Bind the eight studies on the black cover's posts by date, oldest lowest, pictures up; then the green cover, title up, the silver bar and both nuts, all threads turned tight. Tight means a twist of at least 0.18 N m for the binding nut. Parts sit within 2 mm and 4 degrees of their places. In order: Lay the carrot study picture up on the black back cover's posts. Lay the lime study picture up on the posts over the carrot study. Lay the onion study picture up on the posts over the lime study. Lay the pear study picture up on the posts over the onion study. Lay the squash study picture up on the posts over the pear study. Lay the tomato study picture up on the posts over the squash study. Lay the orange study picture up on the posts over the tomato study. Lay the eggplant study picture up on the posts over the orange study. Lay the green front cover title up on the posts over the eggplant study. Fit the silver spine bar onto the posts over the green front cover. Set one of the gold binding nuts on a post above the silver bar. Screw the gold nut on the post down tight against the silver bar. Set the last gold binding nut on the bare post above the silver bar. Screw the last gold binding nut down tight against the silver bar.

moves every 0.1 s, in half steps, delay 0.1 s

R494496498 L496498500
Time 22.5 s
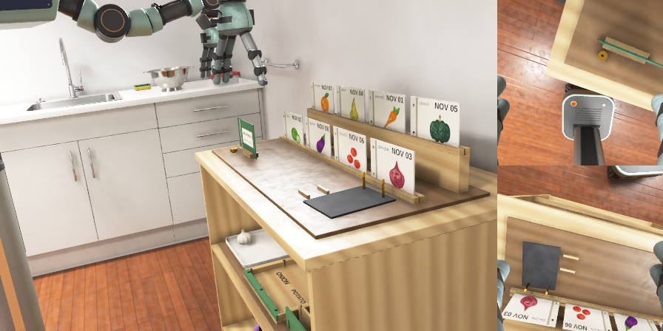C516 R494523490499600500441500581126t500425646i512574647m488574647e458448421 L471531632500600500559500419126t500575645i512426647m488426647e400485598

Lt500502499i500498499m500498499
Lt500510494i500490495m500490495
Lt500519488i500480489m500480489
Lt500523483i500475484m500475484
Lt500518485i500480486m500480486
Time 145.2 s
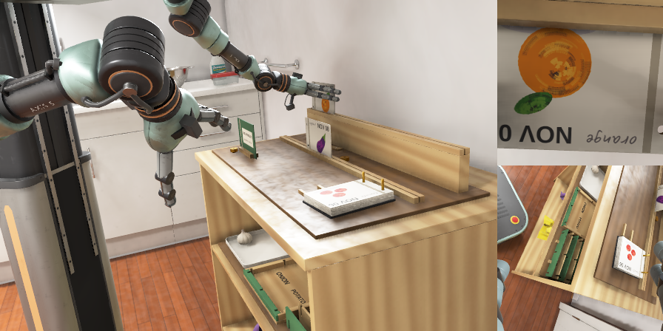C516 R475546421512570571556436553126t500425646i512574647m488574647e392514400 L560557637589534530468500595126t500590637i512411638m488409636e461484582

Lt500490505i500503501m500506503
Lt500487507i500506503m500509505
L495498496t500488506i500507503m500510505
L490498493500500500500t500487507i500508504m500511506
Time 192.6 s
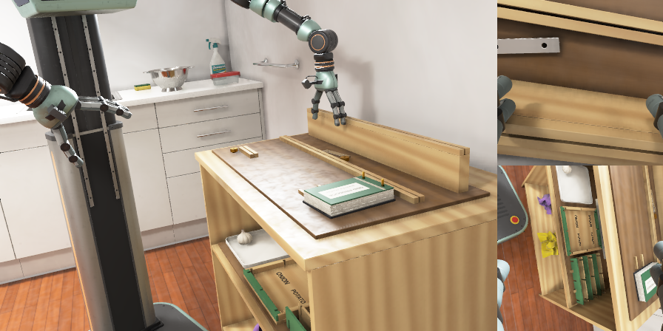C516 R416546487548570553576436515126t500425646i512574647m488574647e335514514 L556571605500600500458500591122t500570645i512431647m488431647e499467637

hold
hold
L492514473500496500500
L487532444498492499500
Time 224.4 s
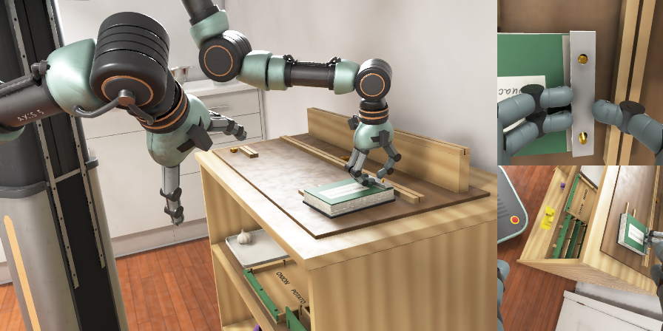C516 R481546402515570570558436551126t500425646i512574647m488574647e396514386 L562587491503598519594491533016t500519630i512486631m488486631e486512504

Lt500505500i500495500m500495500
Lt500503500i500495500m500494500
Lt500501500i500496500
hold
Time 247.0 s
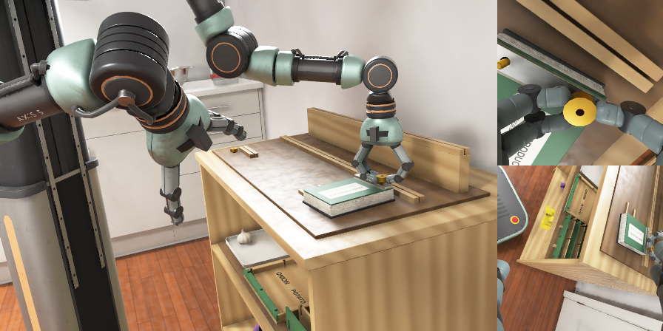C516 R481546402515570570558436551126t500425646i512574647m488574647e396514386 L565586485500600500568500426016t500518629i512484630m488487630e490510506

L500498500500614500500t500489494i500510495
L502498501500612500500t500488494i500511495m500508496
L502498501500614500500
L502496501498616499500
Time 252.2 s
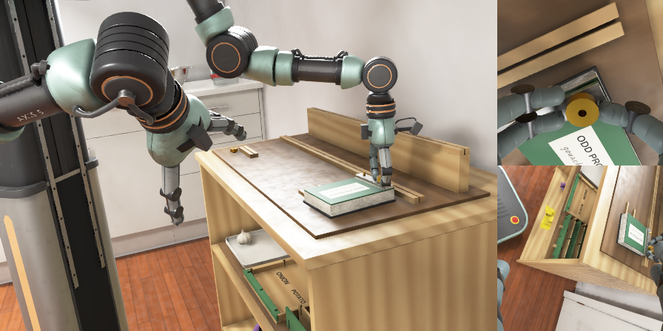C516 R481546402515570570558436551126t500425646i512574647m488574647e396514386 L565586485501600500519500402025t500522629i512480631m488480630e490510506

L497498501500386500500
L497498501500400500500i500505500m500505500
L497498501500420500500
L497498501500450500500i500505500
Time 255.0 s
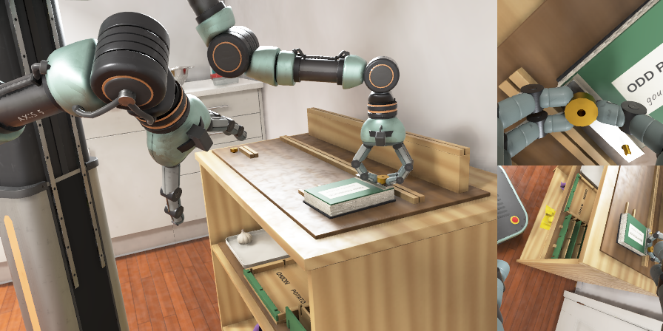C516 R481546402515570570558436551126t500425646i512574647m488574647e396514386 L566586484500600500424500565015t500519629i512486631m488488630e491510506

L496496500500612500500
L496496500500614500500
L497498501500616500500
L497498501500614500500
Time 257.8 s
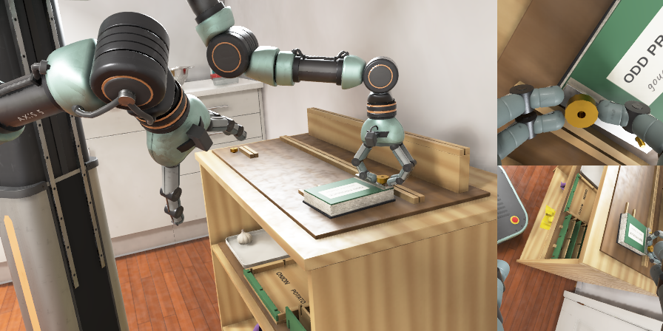C516 R480546402515570570558436551126t500425646i512574647m488574647e396514386 L565586484500600500405500532025t500522630i512479631m488480630e490510506

L499498502500386500500
L497498501500386500500
L497498501500386500500
L497498501500384500500
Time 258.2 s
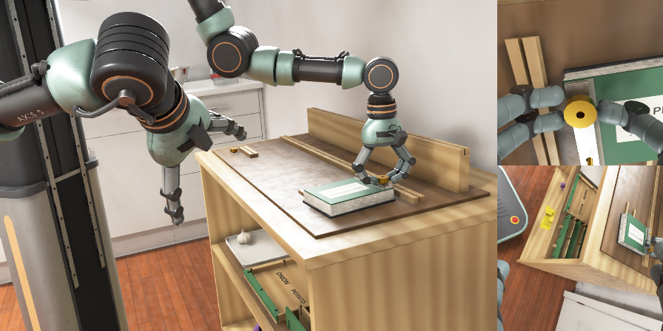C516 R481546402515570570558436551126t500425646i512574647m488574647e396514386 L565586484500600500408500461025t500522630i512479631m488480630e491510506

L497498501500386500500
L497498501500386500500
L497498501500388500500
L497498501500386500500
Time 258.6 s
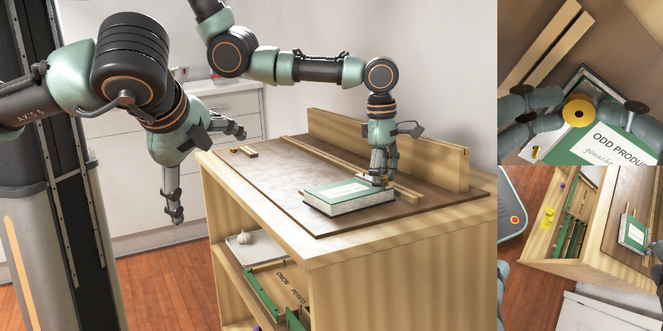C516 R481546402515570570558436551126t500425646i512574647m488574647e396514386 L565586484500600500467500406025t500522630i512479631m488480630e491510506

L497498501500386500500
L498498499500386500500
L498498499500386500500
L498498499500396500500t500495500i500505500m500505500
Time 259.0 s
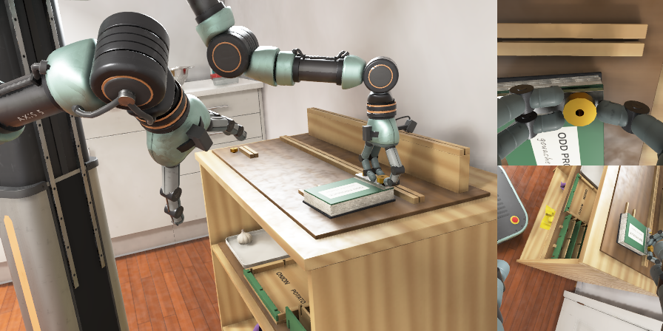C516 R481546402515570570558436551126t500425646i512574647m488574647e396514386 L565586484500600500548500412025t500522630i512479631m488480630e491510506

L497498501500422500500
L497498501500450500500i500505500
L497498501502476501500t500502500i500505500m500505501
Li500500499m500505500
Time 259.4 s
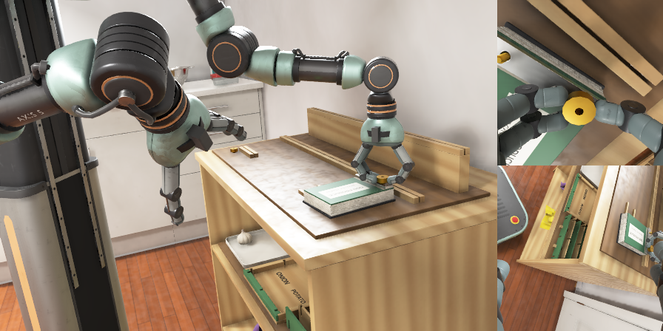C516 R481546402515570570558436551126t500425646i512574647m488574647e396514386 L565586484500600500584500446018t500519630i512483631m488484630e491510506

Lm500505500
Lt500494497i500504498m500502498
Lt500489495i500508497m500504497
L500498500499504497500t500491496i500507498m500503497
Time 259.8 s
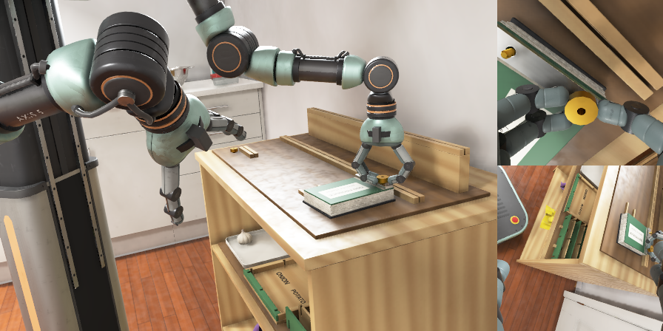C516 R480546402515570570558436551126t500425646i512574647m488574647e396514386 L565586484499600500585501447017t500520630i512484630m488487631e491510505

L499498502499516497500
L499496502498536499500t500493496i500507497m500505497
L499496502498568499500t500492496
L501498503500596500500t500491495i500509496m500507497
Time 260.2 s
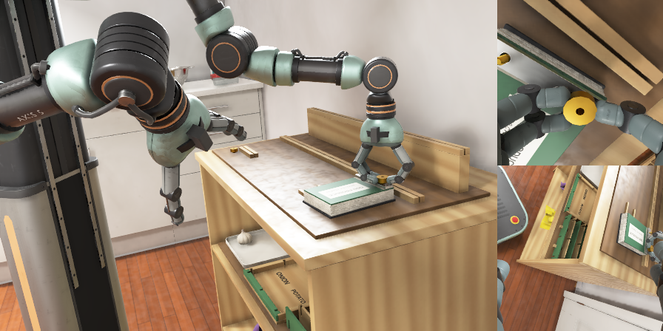C516 R480546402515570570558436551126t500425646i512574647m488574647e396514386 L565586484500600500573500432016t500519629i512484630m488487630e490510506

L501498503500612500500
L502496501500614500500t500490495i500510496
L502496501498614499500t500488494i500511495m500508496
L502496501498614499500t500487493m500509495
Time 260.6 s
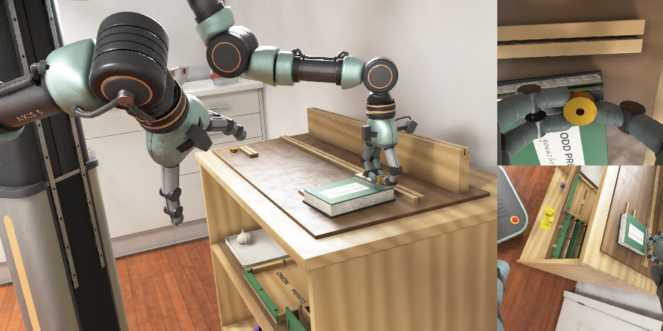C516 R480546402515570570558436551126t500425646i512574647m488574647e396514386 L565586485500600500491500400015t500518629i512484630m488487630e491510506

L503496499498612499500i500512494
L503496499500612500500
L503496499500614500500
L501496498500614500500
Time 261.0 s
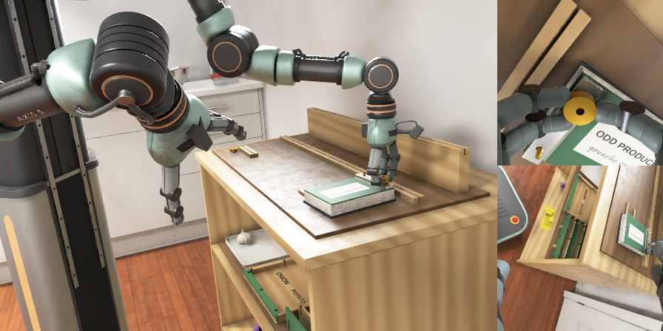C516 R481546402515570570558436551126t500425646i512574647m488574647e396514386 L565587485499600500428499431015t500518629i512485630m488488630e491510506

L502496496498616499500
L500496496498616499500
L499496497500614500500
L496496498500614500500
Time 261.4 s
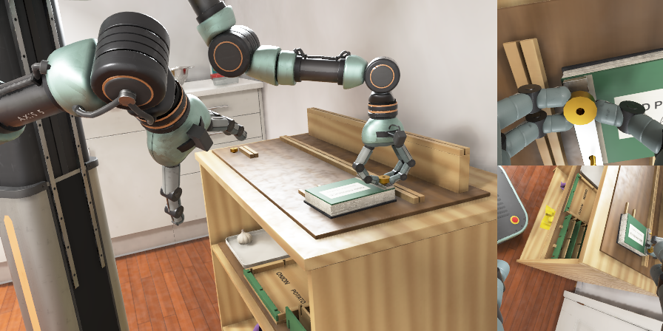C516 R481546402515570570558436551126t500425646i512574647m488574647e396514386 L566587484500600500400500507015t500518629i512485630m488488630e491510506

L496496498500614500500
L496496500500614500500
L496498500500614500500
L495498502500614500500
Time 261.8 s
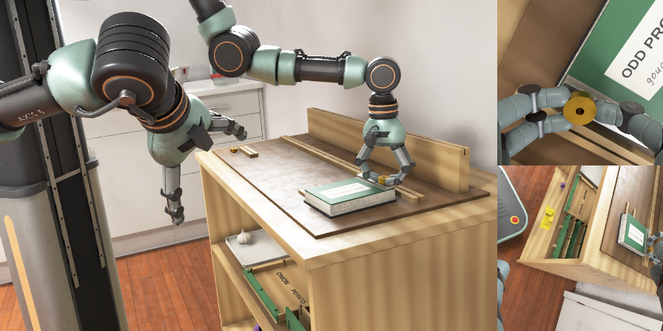C516 R481546402515570570558436551126t500425646i512574647m488574647e396514386 L566586484500600500438500579015t500518629i512484630m488488630e491510505

L496496500500614500500
L496496500500614500500
L496496500500614500500
L496496500501614498500
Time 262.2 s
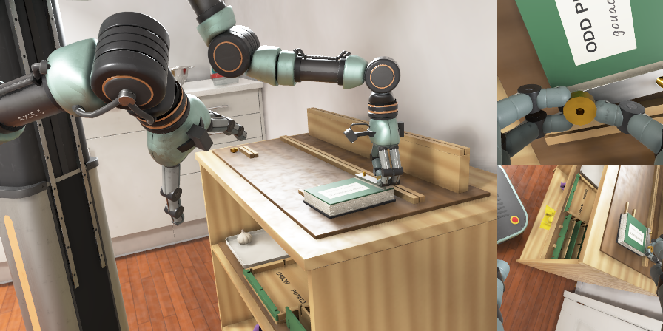C516 R481546402515570570558436551126t500425646i512574647m488574647e396514386 L566587484500600500516500599015t500518629i512485630m488488630e491510505

L496496500501614498500
L495496502500614500500
L495496502500616500500
L497496501500608500500t500491495i500509496m500506497
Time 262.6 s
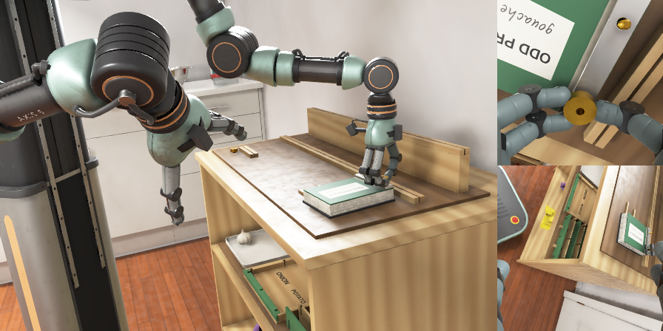C516 R481546402515570570558436551126t500425646i512574647m488574647e396514386 L565587484500600500584500554015t500518630i512485630m488488630e490510506

L497496501500590500500t500497499i500503499m500502499
L497496501500564500500t500501500i500499500m500499500
L499496502501522498500t500502500i500498500m500498500
L500498500500478500500t500503499i500497499m500497499
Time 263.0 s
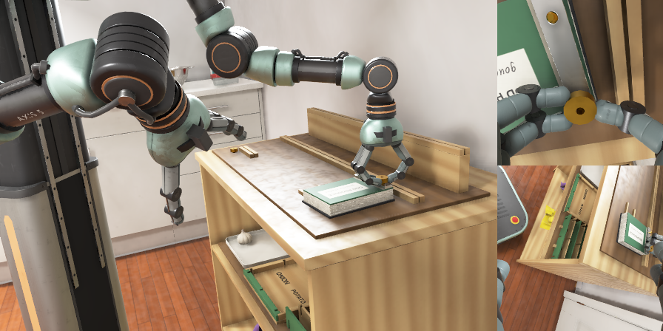C516 R480546402515570570558436551126t500425646i512574647m488574647e396514386 L565586484500600501600500501019t500520630i512483631m488486631e490510506

L500498500500432500500t500503499i500497499m500497499
L500498500500402500500t500503500m500497500
L498498499500390500500t500501500m500498500
L498498499500386500500m500497500
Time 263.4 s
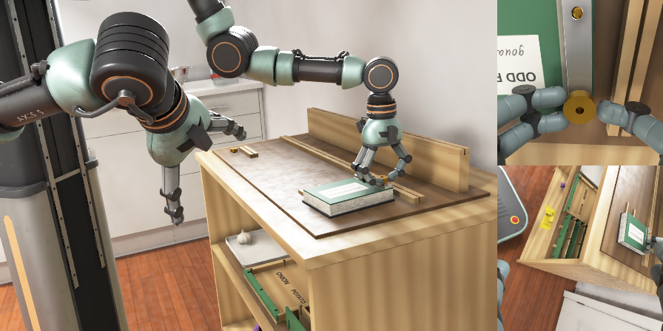C516 R481546402515570570558436551126t500425646i512574647m488574647e396514386 L565586484500600501580500560024t500523630i512480630m488483630e491510505

L498498499501388498500t500499500i500500501
L498498499501386498500m500497501
L498498499500388500500
L500498500500384500500t500499500
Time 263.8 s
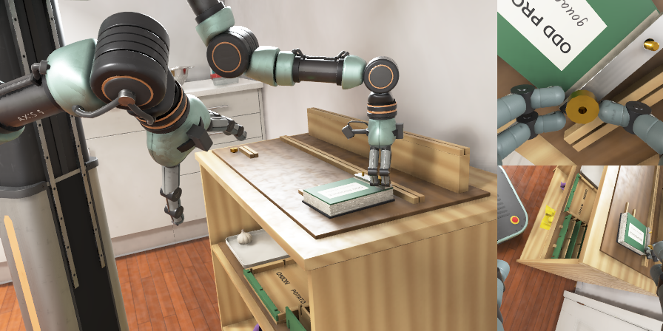C516 R481546402515570570558436551126t500425646i512574647m488574647e396514386 L565586484500600501510499599026t500523630i512480631m488480631e491510505

L499498502500386500500
L497498501500386500500
L498498499500386500500t500498499
L498496499501386498500t500498499
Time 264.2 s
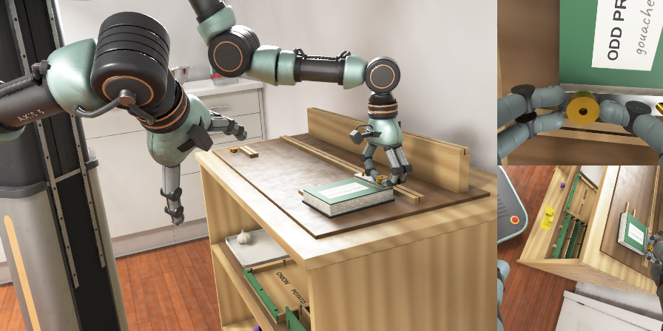C516 R481546402515570570558436551126t500425646i512574647m488574647e396514386 L565586484499600501433499574026t500523630i512480631m488480631e491510505

L500496500501388498500
L498498499498386499500
L500498500500388500500t500498499
L499498502500388500500
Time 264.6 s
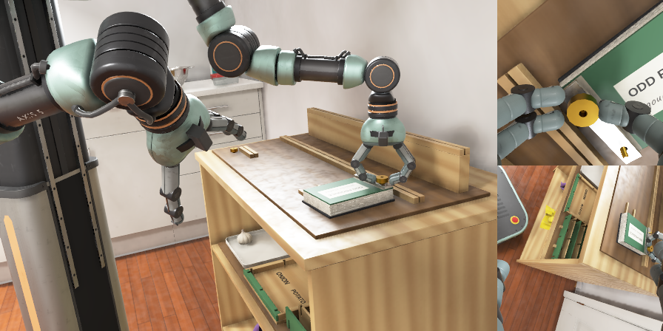C516 R480546402515570570558436551126t500425646i512574647m488574647e396514386 L565586484499600500400499502025t500522629i512480631m488480631e491510506

L500498500500384500500
L499498502500386500500
L497498501500386500500
L497498501500386500500
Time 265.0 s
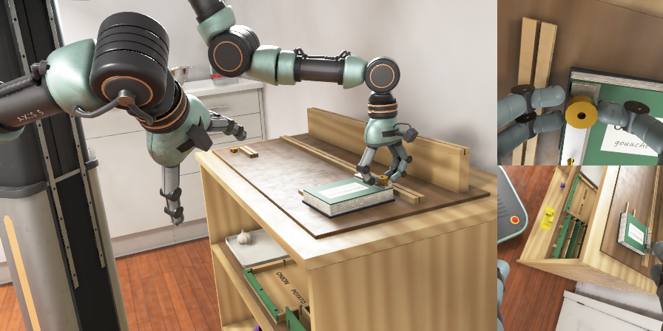C516 R481546402515570570558436551126t500425646i512574647m488574647e396514386 L565586484499600499432499426024t500521629i512480631m488480631e491510506

L497498501500388500500t500499500
L497498501500388500500
L497498501502386501500t500501501
L497498501502386501500
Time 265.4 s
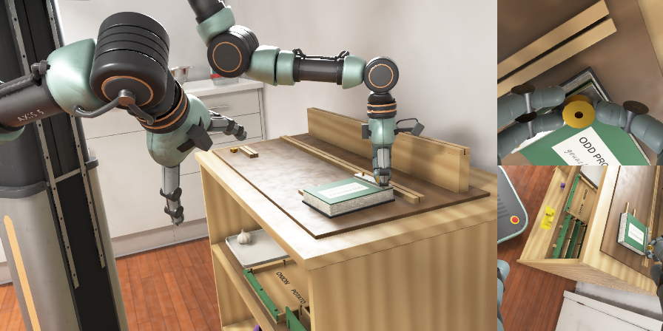C516 R481546402515570570558436551126t500425646i512574647m488574647e396514386 L565586484500600499497499400024t500520629i512480631m488480631e491510506

L497498501500386500500
L496498498500390500500t500496500i500504500m500504500
L498498499500408500500t500495500i500505500m500505500
L498498499500436500500i500505500m500505500
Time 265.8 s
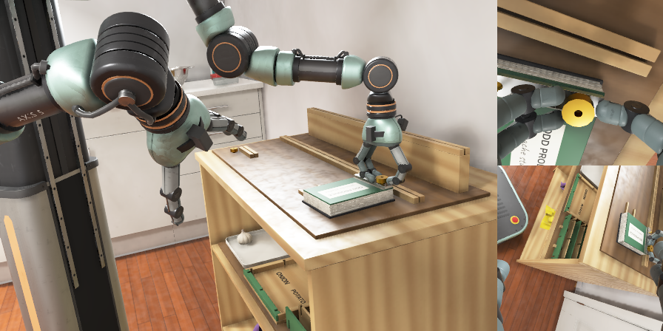C516 R481546402515570570558436551126t500425646i512574647m488574647e396514386 L565586484500600500575500434020t500519630i512482631m488482631e491510506

L497498501500464500500t500501500i500500499m500505500
L497498501500486500500t500499498i500503498m500502498
Lt500494496i500506497m500505497
Lt500489493i500509495m500507495
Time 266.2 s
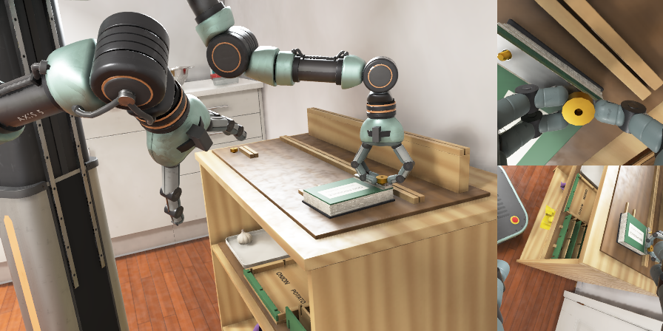C516 R481546402515570570558436551126t500425646i512574647m488574647e396514386 L565586485500600500585500447019t500519630i512483630m488484631e490510506

Lt500491495i500507497m500506497
Li500508497
Lt500492497
L500494500m500506498
Lt500492496
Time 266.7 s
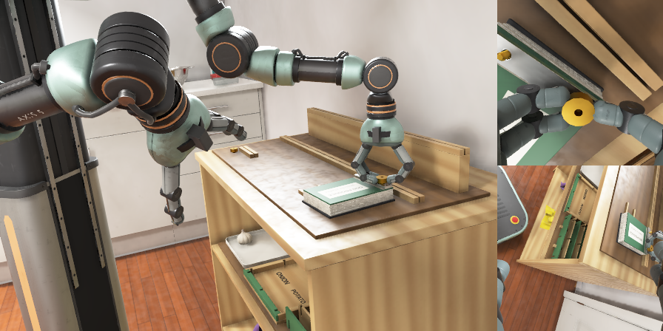C516 R481546402515570570558436551126t500425646i512574647m488574647e396514386 L565586484500600500585500447016t500517629i512484631m488485630e490510506

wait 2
L498496499501516498500
L496496500501538498500
L496496500500568500500t500491495
L497496501500596500500i500509496m500506497
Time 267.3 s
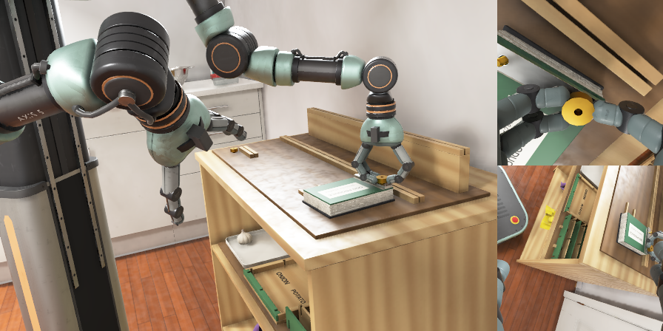C516 R481546402515570570558436551126t500425646i512574647m488574647e396514386 L565586484501600500573499432016t500517629i512484631m488485630e490510506

L497496501500610500500
L499496502500614500500m500507496
L500496500500612500500t500490494
L500496500498612499500t500489493i500510495m500508495
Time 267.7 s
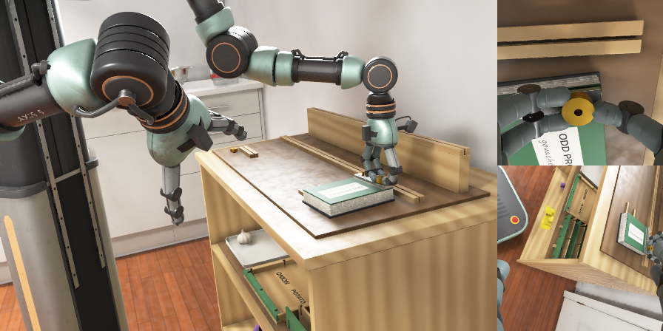C516 R481546402515570570558436551126t500425646i512574647m488574647e396514386 L565586485500600500492500400015t500517629i512485630m488485630e490510506

L500496500498612499500m500509495
L500496500500612500500
L500494500500614500500
L500494500500612500500
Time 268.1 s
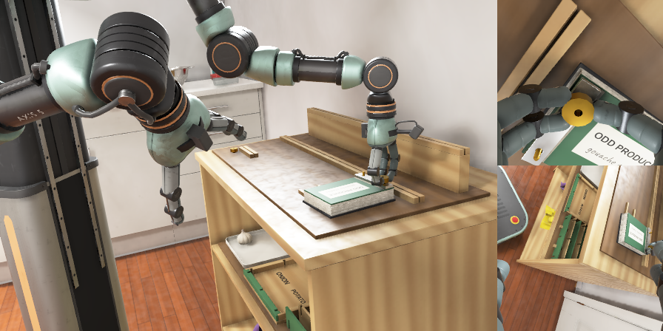C516 R481546402515570570558436551126t500425646i512574647m488574647e396514386 L565586485500600500429499430015t500517629i512485630m488486630e491510506

L498496499500614500500
L498496499500614500500
L498496499498614499500
L498494499498612499500
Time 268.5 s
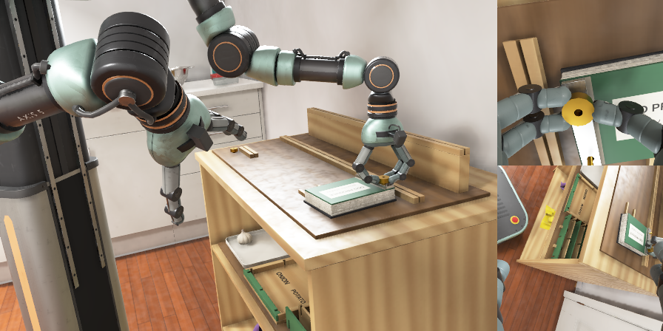C516 R481546402515570570558436551126t500425646i512574647m488574647e396514386 L565586484500600500401500515015t500517629i512485630m488486630e491510506

L498496499500608500500
L498496499500596500500
L496496498500580500500
L496496500500566500500
